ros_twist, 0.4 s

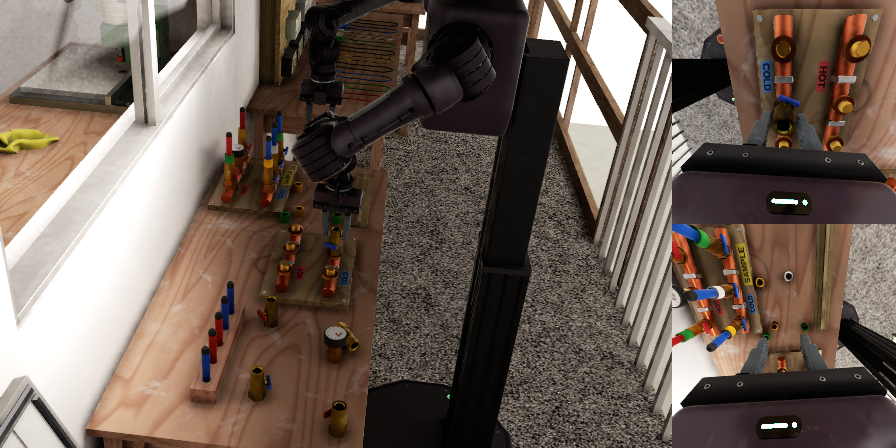R 380 -319 255, 0 0 -100, -100 -1 0, 46. L 295 -2 116, 0 0 -100, 100 -9 0, 37. Base. Camera 188 1592 1097, 6 -86 -51, -99 -10 6

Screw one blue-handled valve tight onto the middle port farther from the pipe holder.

right_twist: {linear: {x: 0.000, y: 0.000, z: 0.000}, angular: {x: 0.00, y: 0.00, z: 0.00}}
right_gripper: {position: 0.046}
left_twist: {linear: {x: 0.000, y: 0.001, z: 0.000}, angular: {x: 0.00, y: 0.00, z: 0.02}}
left_gripper: {position: 0.000}
cmd_vel: {linear: {x: 0.000, y: 0.000}, angular: {z: 0.000}}
